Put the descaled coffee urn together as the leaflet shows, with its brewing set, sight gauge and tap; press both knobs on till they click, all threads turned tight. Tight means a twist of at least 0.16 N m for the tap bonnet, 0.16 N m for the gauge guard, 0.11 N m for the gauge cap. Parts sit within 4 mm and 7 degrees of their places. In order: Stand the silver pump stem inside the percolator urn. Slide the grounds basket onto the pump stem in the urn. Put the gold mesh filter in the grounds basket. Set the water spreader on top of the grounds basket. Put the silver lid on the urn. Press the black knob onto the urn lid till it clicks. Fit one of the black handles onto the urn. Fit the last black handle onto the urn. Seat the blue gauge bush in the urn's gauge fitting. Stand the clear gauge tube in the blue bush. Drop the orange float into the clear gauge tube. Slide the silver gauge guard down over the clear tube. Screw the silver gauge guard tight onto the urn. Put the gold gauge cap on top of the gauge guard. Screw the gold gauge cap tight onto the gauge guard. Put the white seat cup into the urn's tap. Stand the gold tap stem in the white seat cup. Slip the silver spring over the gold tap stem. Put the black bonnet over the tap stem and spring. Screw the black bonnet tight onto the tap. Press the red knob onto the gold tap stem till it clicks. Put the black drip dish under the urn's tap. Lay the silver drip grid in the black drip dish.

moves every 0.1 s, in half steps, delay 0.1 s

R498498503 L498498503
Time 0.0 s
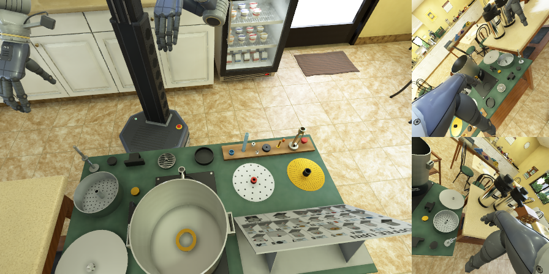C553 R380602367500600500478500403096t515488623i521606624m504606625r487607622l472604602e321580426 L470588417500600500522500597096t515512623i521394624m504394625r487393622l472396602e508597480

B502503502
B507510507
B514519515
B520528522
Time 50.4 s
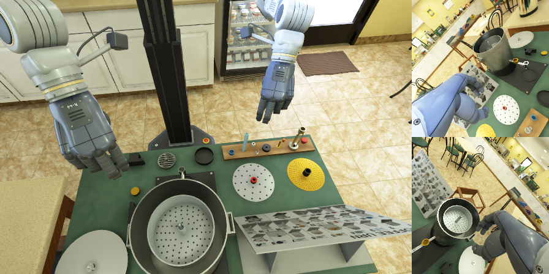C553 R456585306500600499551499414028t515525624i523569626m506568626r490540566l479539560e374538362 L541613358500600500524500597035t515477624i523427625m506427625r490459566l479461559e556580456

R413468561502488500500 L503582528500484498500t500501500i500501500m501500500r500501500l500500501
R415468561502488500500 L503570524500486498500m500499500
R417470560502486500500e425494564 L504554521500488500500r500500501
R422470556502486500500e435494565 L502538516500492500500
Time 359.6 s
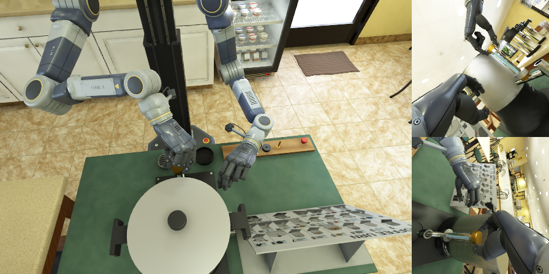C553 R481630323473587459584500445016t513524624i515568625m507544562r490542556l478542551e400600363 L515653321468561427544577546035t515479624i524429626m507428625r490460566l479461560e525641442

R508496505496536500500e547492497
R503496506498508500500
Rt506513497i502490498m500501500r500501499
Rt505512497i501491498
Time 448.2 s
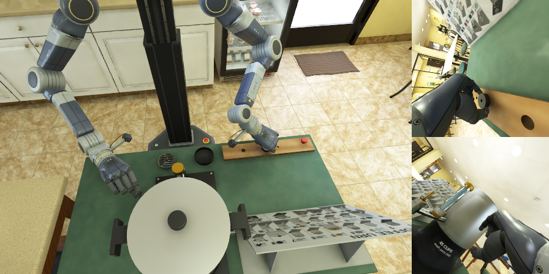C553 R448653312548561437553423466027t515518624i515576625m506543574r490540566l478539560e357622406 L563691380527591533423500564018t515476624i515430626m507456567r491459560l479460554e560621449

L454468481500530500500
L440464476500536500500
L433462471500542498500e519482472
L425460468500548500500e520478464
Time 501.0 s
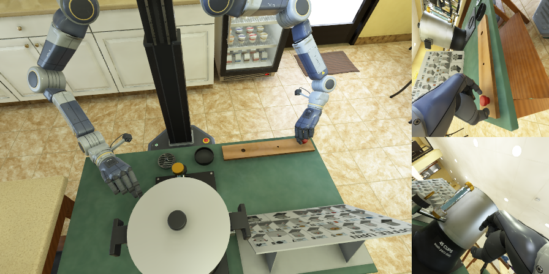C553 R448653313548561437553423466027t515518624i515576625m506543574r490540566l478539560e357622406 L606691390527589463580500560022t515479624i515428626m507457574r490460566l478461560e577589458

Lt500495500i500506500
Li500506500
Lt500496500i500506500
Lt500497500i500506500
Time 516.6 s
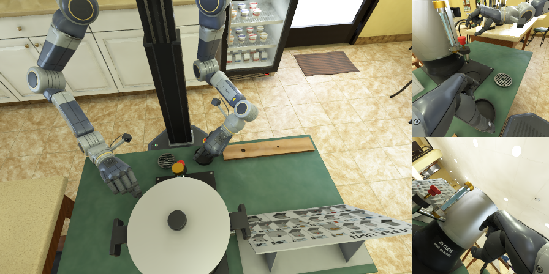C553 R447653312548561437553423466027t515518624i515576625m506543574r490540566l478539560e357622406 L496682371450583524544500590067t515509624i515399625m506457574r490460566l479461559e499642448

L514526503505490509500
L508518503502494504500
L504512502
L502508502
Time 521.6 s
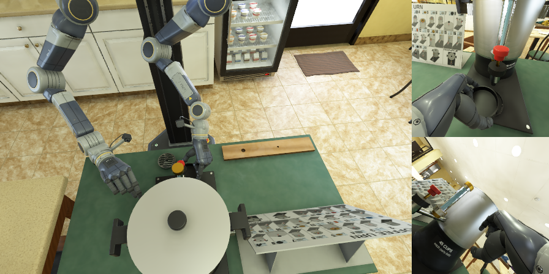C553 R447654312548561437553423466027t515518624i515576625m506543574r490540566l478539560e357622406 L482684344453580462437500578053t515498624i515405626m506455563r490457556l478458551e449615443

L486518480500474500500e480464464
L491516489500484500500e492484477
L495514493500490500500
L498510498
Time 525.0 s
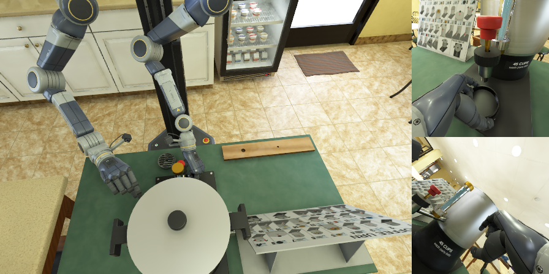C553 R447653312548561437553423466027t515518624i515576625m506543574r490540566l478539560e357622406 L479694338463580453422500562060t515503624i516401626m506455563r490457556l478458551e445610434

Lt500504500m500501507r500502506l500501503
Li499500500m500500506r500501504l501502506
Lm500500505
Lr500500502l500500503
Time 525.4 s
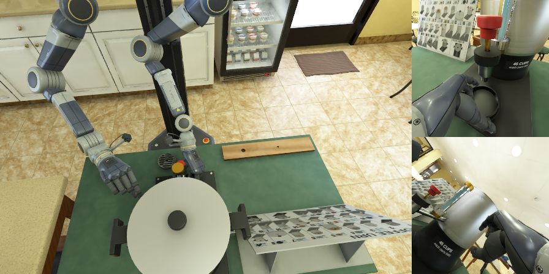C553 R447653312548561437553423466027t515518624i515576625m506543574r490540566l478539560e357622406 L479694338463580453422500562068t515509624i515396624m506457570r490460561l478460555e445610434

Lm500500502r500500502l500500502
Lr500500502
Lr500500502
Lr500500502
L502496502r500500502
L502490502
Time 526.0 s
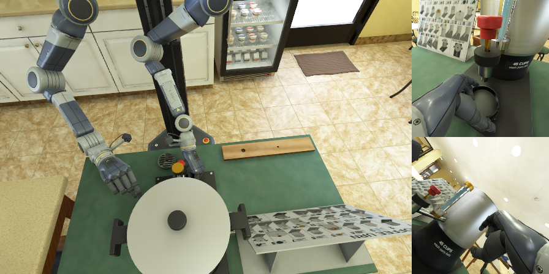C553 R447653312548561437553423466027t515518624i515576625m506543574r490540566l478539560e357622406 L479694338463580453422500562066t515508624i515398625m506456574r490460565l478461559e445610434

L499482506
L497474512500502500500
L499476512e483468488
L499486508e486470476
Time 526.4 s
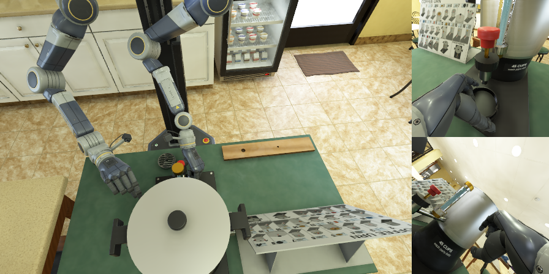C553 R447653312548561437553423466027t515518624i515576625m506543574r490540566l478539560e357622406 L479690339462580453422500562066t515508624i515398625m506456574r490460566l478461559e443607434

Le491474469
Le494476463
Le494472459
L499496506t499494500i500505500e495474467
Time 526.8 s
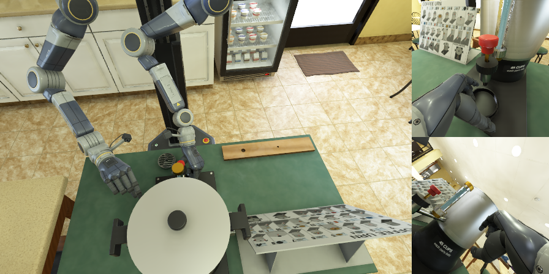C553 R447654312548561437553423466027t515518624i515576625m506543574r490540566l478539560e357622406 L478688340462580453422500563066t515508624i515398625m506456574r490460566l478461559e441601428

L493484525500504502500t499487500i500512500e491482507
L487472547498510502500t500488500i500512500e487492549
L481470566498512502500t500489500i500512500e487494569
L477478582498514502500t500487500i500513500e488490579
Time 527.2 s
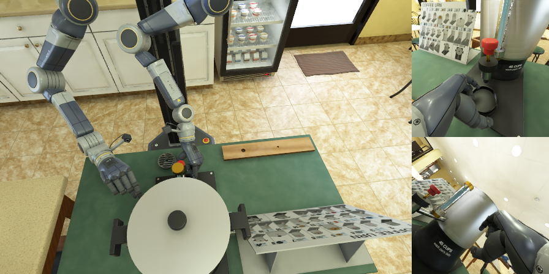C553 R447654312548561437553423466027t515518624i515576625m506543574r490540566l478539560e357622406 L476684347460579454425500566047t515496624i515410625m506456574r490460566l478461559e438596434

L472488594498518504500t500487500i500512500e496498592
L470496593496520504500t500489500i500512500e506504599
L466502577496520504500t500491500i500512500e509500571
L464504555498520504500t500492500i500511500e503492530
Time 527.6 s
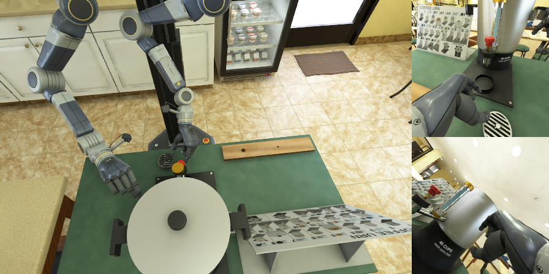C553 R447653313548561437553423466027t515518624i515576625m506543574r490540566l478539560e357622406 L470682364453578458433500574028t515483625i515424625m506456574r490460566l478461559e438596450

L463504528498520504500t500491500i500505500e501498508
L465506506498518504500t500497500i500503500e504508502
L471508489500516504500t500499500i500501500e505516494
L478508478500512504500t501497499i501506499r500500499l501500500e509524495
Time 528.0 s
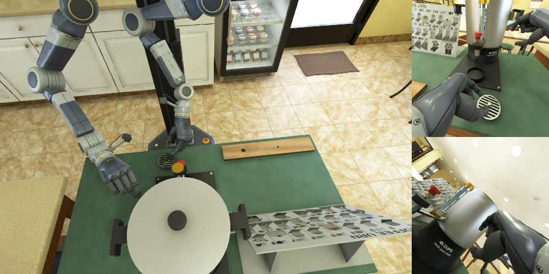C553 R447654312548561437553423466027t515518624i515576625m506543574r490540566l478539560e357622406 L462683371446575463445500583014t515474625i515433625m506456574r490460566l478461559e438595455

L486508478t500499500i500501500r500500501e512524501
L493508487498504500500t500495499i500504499r500500499e512520505
L498508496t500499500i500498500r500500501e508514503
L500506500i500498500e504508500
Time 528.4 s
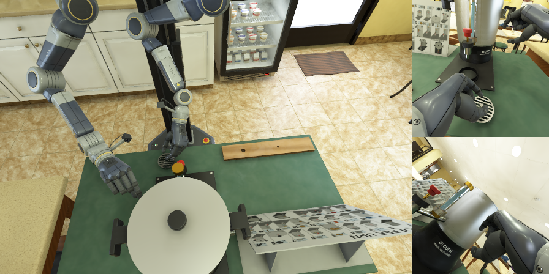C553 R447653312548561437553423466027t515518624i515576625m506543574r490540566l478539560e357622406 L458685367442575467450500587009t515471624i516437625m506456574r490460566l479460559e441601455

Le500502498
hold
Lt500501500
hold
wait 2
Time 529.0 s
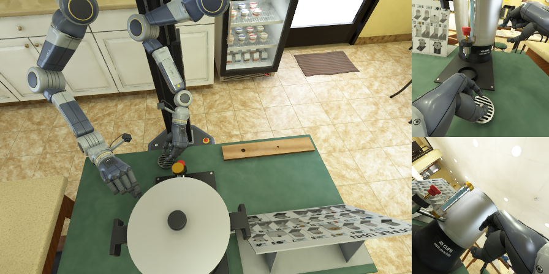C553 R447653312548561437553423466027t515518624i515576625m506543574r490540566l478539560e357622406 L458686367442575467450500587011t515472624i516435625m506456574r490460566l479461559e441601455

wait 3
L502510502500498502500
L504520502
L504526502500498500500
L502526502500498500500
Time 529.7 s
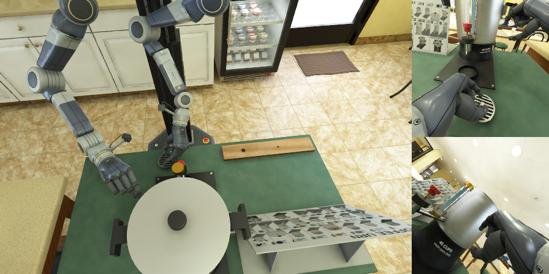C553 R447653312548561437553423466027t515518624i515576625m506543574r490540566l478539560e357622406 L458690367442574466449500586011t515472624i516435625m506456574r490460566l479461559e442603455

L502524502
L502520502
hold
hold
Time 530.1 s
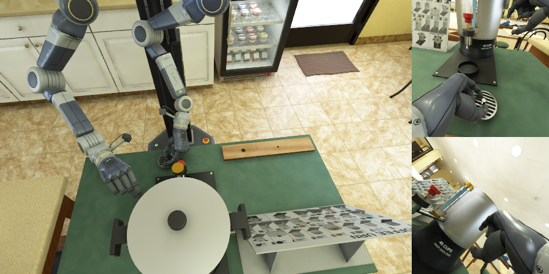C553 R447653312548561437553423466027t515518624i515576625m506543574r490540566l478539560e357622406 L458694367442574466449500586011t516472624i516435625m506456574r490460566l479461559e444606455

Lt500498500i500502500r500500499
Lt500493499i500506499m500500498r500500497l500500498
Lt500492498i500507498m500500497
Lt500493498i500506498m500500497r500500497l500500497
Lt500495499i500504499m500500497r500500497
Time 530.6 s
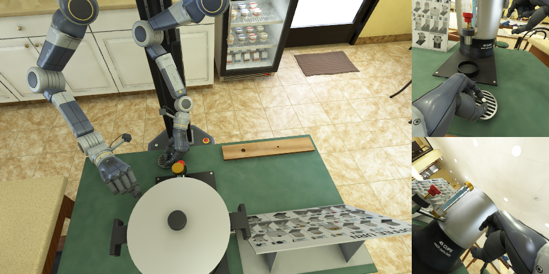C553 R447653312548561437553423466027t515518624i515576625m506543574r490540566l478539560e357622406 L458694367442574466449500586002t516465623i516440624m506456572r490460564l479460557e444606455

Lt500499500i500501500m500500497r500500497l501499498
Lt500502501i500499501m500500497r500500497l500499498
Lt500501500m500500497r500499498
Li500501500m500500499
Lt500499500r500499500
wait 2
Lm500500501
Lt500499500
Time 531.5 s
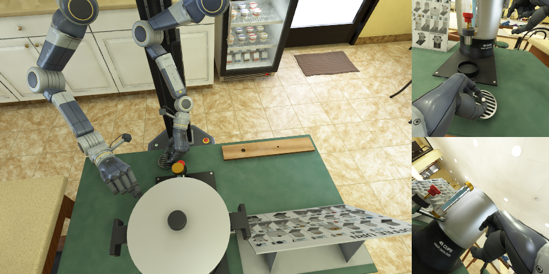C553 R447653312548561437553423466027t515518624i515576625m506543574r490540566l478539560e357622406 L458694367442574466449500586002t515465624i516440624m506456568r490459560l478459555e444606455

Ll500500501
hold
hold
Lt500498500
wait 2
Li500502500
Lt500499500i500501500
Lt500501500i500500499
Lt500502500i500498500
Lt500503500i500497500
hold
Lt500503500m500500501r500500501l500500501
Lt500503500m500500502r500500502l500500502
Lm500500502
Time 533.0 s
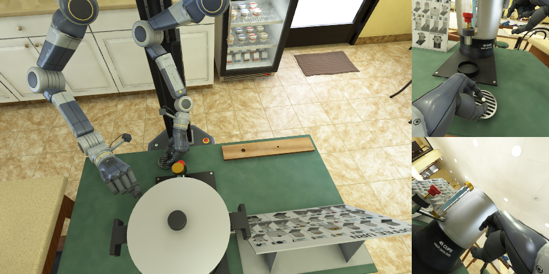C553 R447653312548561437553423466027t515518624i515576625m506543574r490540566l478539560e357622406 L458694367442574466449500586008t515469624i516437625m506456570r490459562l478459556e444606455

Lt500502500m500500502r500500502
Ll501501501
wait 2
L502494502i499500500
L502490502
L500482502i500499500m500500501r500501501
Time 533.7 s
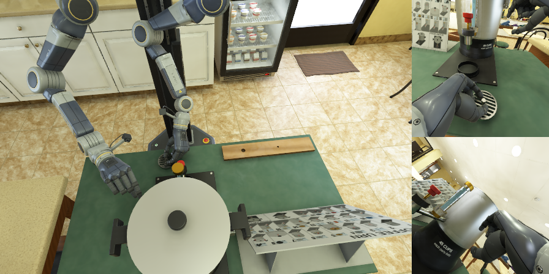C553 R447653312548561437553423466027t515518624i515576625m506543574r490540566l478539560e357622406 L458693367442574466449500586009t516471624i515437625m506456571r490459563l479460558e443606455

L500476502i500499501m500500502r500500502l500500501
L502472500i500498501r500500502
L502474500500502500500t500501500m500500502l500500501
L502478500r500500501
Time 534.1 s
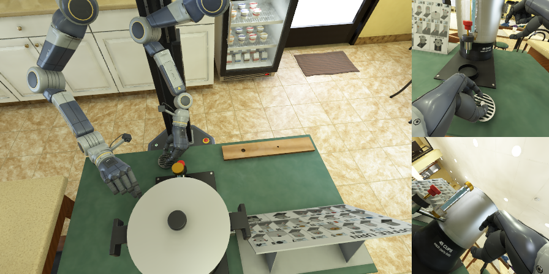C553 R447653312548561437553423466027t515518624i515576625m506543574r490540566l478539560e357622406 L458689367442574466449500586010t515471624i515435625m507456573r490459565l479460558e442603455

L500482500l500501501
hold
L502498502500502500500
L502502502
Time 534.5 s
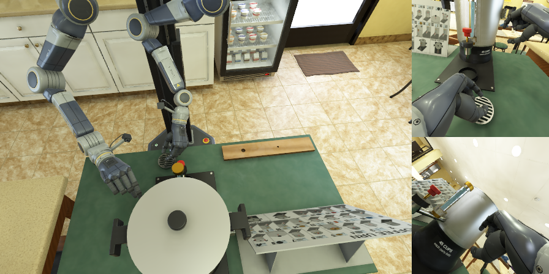C553 R447653312548561437553423466027t515518624i515576625m506543574r490540566l478539560e357622406 L458685367442574466450500586011t515472624i515435626m507456574r490460566l478461560e440600455

L502504502
hold
hold
hold
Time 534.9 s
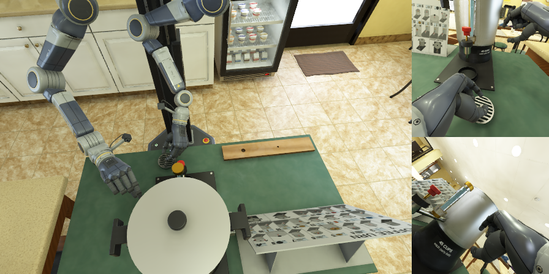C553 R447653312548561437553423466027t515518624i515576625m506543574r490540566l478539560e357622406 L458686367442574467450500587011t515472624i515435626m507456574r490459566l478461560e441601455

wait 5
L502510502
L504522502
L504528502
L502526502
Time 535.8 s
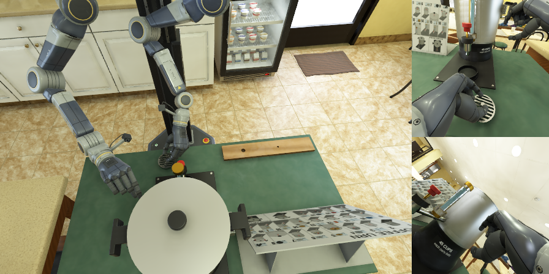C553 R447653312548561437553423466027t515518624i515576625m506543574r490540566l478539560e357622406 L458689367442574467450500587011t515472624i515435626m507456574r490459566l478461560e442603455

L502524502
L502518502
L502510502
hold
